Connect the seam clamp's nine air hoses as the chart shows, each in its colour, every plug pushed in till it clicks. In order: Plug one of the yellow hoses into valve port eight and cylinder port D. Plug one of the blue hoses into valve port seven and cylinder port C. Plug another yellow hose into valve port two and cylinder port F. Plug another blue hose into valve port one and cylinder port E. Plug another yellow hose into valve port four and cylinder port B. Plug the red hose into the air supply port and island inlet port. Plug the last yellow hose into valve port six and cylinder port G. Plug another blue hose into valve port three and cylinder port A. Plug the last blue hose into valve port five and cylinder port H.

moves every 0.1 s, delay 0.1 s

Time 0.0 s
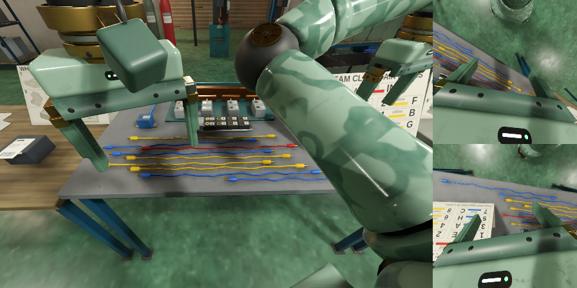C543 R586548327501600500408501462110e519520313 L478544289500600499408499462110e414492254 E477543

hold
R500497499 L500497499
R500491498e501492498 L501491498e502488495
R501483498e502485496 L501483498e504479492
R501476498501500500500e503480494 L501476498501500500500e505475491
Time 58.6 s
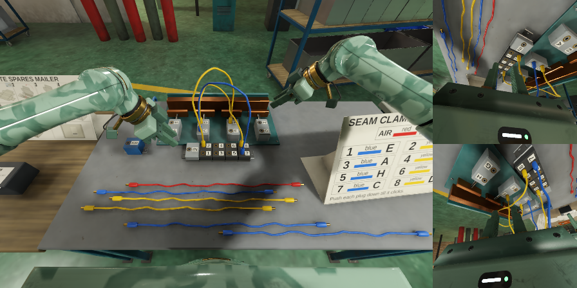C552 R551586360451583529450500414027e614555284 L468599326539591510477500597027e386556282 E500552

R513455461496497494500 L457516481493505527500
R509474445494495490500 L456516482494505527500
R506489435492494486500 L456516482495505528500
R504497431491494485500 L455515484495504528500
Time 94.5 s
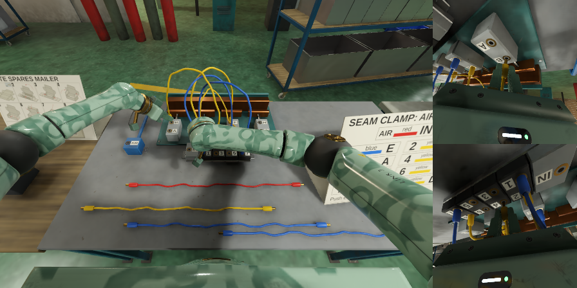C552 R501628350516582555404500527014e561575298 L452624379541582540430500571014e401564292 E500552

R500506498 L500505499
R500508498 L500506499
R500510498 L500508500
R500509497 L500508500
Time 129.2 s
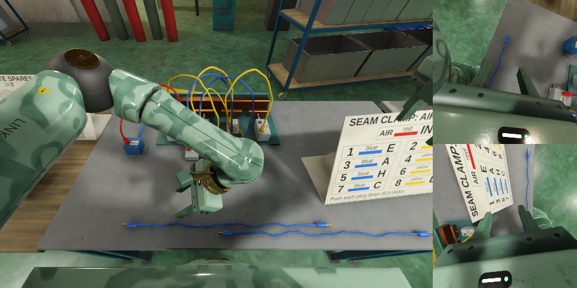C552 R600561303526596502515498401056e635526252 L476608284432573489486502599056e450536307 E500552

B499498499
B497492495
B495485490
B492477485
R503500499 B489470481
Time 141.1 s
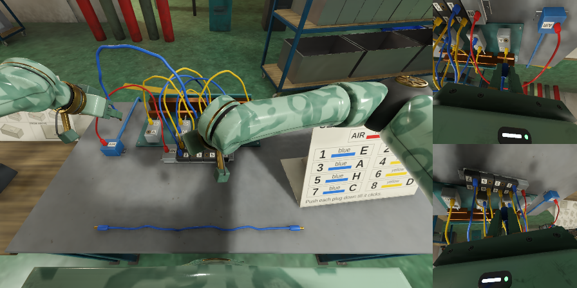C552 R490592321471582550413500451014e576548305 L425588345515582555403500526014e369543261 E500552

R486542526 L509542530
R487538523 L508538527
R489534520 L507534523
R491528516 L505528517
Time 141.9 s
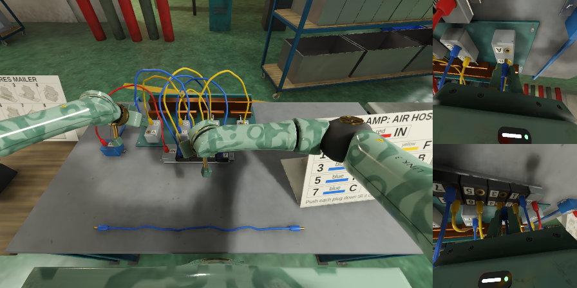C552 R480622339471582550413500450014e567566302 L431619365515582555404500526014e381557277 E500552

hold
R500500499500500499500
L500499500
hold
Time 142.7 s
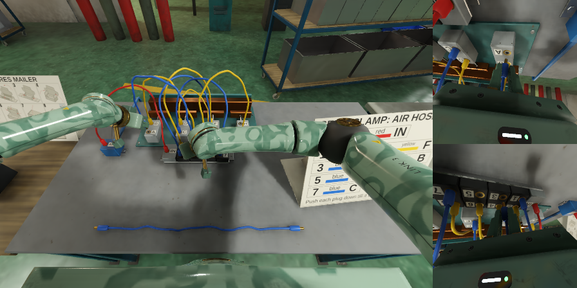C552 R480624339472582550413500450014e566566301 L431620365515582556404500526014e381557277 E500552

hold
hold
R500500499 L500500499
R500502499 L500502499
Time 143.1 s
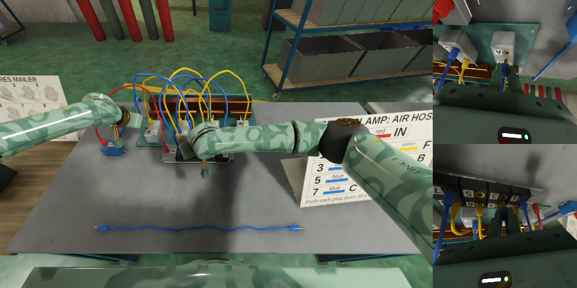C552 R480624339472582550413500450014e566566301 L431620365515582556404500526014e381557277 E500552

R500504499 L500504499
R500505499 L500505499
R500505499 L500506499
R500504500 L500505499
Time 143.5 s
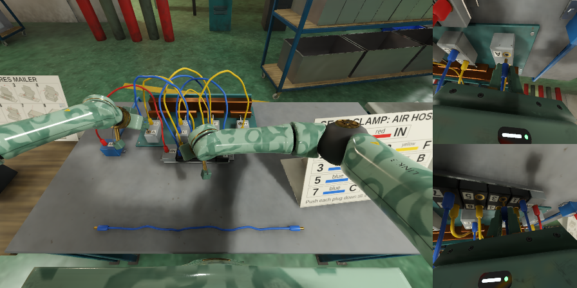C552 R480625338472582550413500450014e566567301 L431621365515582556404500526014e381558277 E500552

R500504500 L500505499
R501505500 L500505499
R501506499 L500505499
R500505499 L500505500
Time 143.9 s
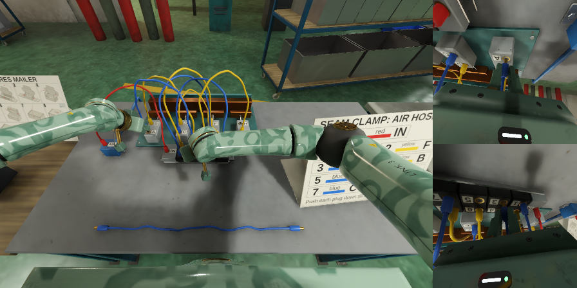C552 R480628338472582550413500450014e566569301 L431624364515582555404500526014e382559276 E500552

R501507499e499500500 L500506500
R501508499 L499507499
R501508498 L499508499
R501508498 L499509499
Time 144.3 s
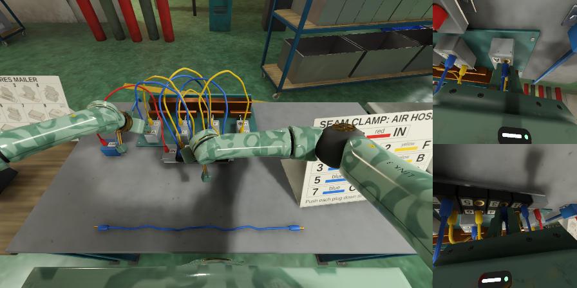C552 R480629339471581551413500450014e565569301 L431625365516581556404500526014e382560277 E500552

R501510498 L499509499
R501512498 L499511499e502500503
R501513499 L499513499
R501515499 L499514499
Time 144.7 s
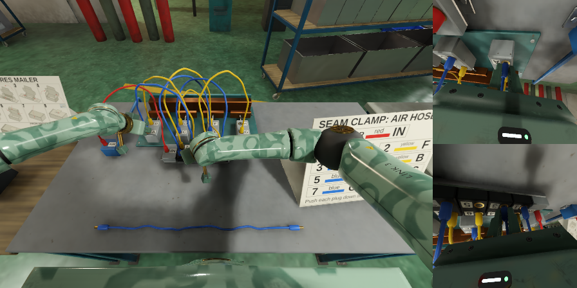C552 R479630339471580552413501450014e565570301 L430627365516580557404500526014e382560277 E500552

R502514498 L499515499
R502516498 L499515499
R500501500498500499500 L499501500498500500500
hold
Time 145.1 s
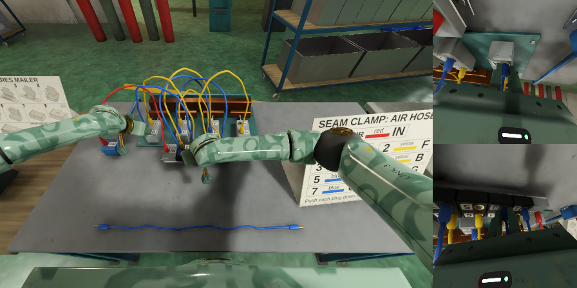C552 R479631340471580553413501450014e565571301 L430628366516580558404500526014e382561278 E500552

hold
hold
hold
hold
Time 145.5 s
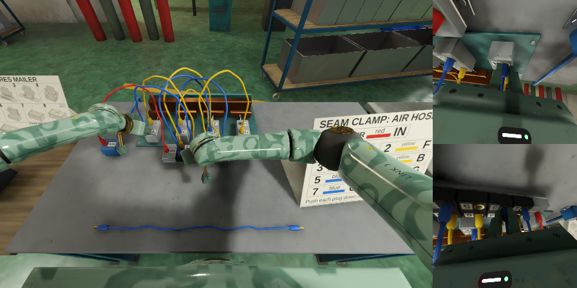C552 R480631339471581551413501450014e565570300 L430627365516581556404500526014e382560277 E500552

hold
hold
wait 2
R500500500500500500500
hold
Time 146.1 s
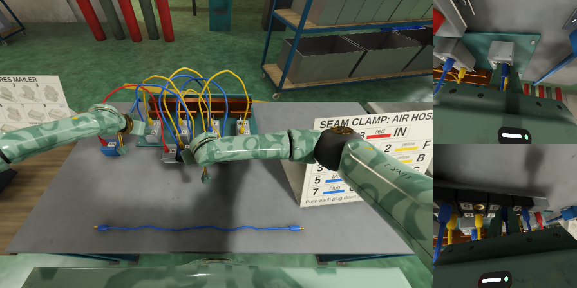C552 R480631339471581551413501450014e565570300 L431627365516581556404501526014e382560277 E500552

hold
hold
R500500500500500500513 L499501500500500501513
hold
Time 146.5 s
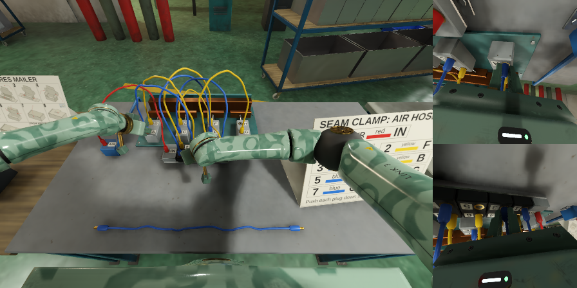C552 R480631339471581551413501450019e565570300 L431627365516581556404501526014e382560277 E500552

hold
hold
R501498498 L500498498
R504493492499500500500 L499492491499500500500
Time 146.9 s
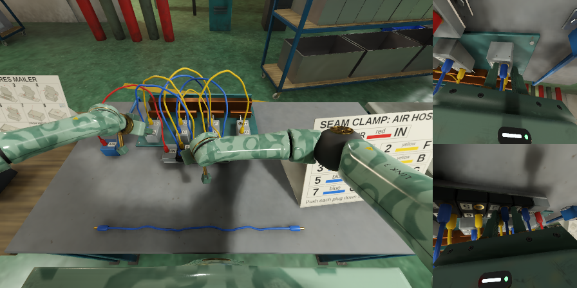C552 R480631339471581551413501450027e565570300 L430628364515581556404500526027e383560277 E500552

R508484486498500500500 L496482484
R512468479 L494465476
R515456472498499499500 L493454470498501501500
R513454463494497497500e513470509 L495457463492506503500
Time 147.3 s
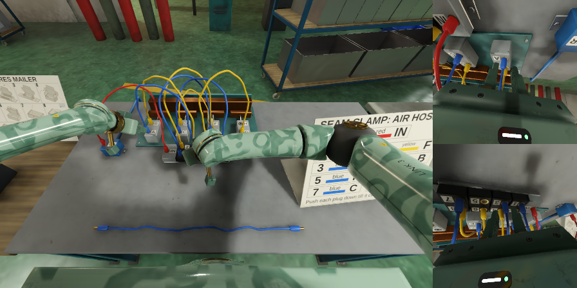C552 R484621331471582549413499450027e570568300 L428617357515582555404500526027e377556272 E500552

R510461455490493494500e505465510 L497468460485512505500
R506477447486489490500e496470509 L499485461481516507500
R505491443482486487500e488477507 L501499462480518509500
R509499446481485485500e486483505 L502507463479519511500
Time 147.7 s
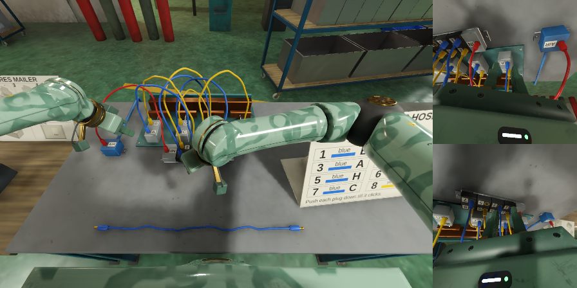C552 R488608311475591532420499440027e574555304 L427606341516593534410499543027e372547266 E500552

R515502454482485484500e489484504 L501508465480519512500
R524505465483484483500e495487503 L500509466481519513500
R533506475484484482500 L500509466482519514500
R542508485485485482500 L500508467483519516500
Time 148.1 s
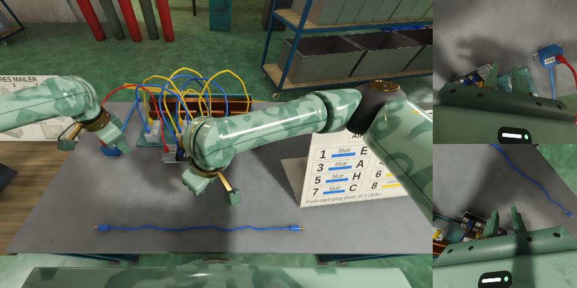C552 R496609294494600504435499424027e570548306 L427610326503600505425499567027e374545270 E500552

R547508492486485481500 L499508467484519517500
R550508495487484480500 L498507467485519518500
R551507497489484479500e505492500 L497507468486518519500
R551507498490485478500e502493500 L497507469488519520500
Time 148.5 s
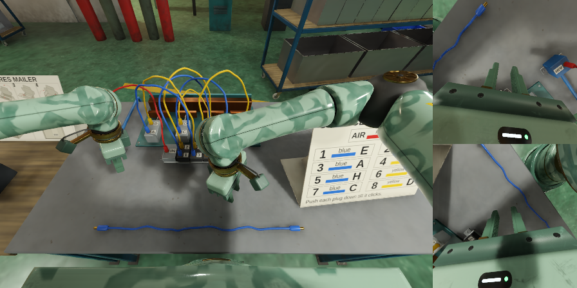C552 R516612291522597487454499411027e574544306 L426613311477596485447500585027e379544278 E500552

R551507499491485478529e498491501 L498507470490519521529
R551507500493484478500e496492501 L498507472491519521500
R550507500494484477500e493494502 L498508473492519521500
R547511501495485477500e488500502 L498511475494518522500
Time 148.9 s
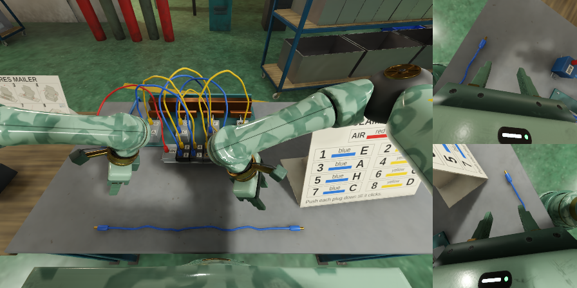C552 R538616290554583485475498403056e574542306 L424616299445582484472501596056e388543287 E500552

R541517502497485478500e483507502 L497516478496517521500
R528524502498487481500e478520500 L498522486497515518500
R515529501499490485500 L498527493498512514500
R505524500500494490500 L499524497499508509500
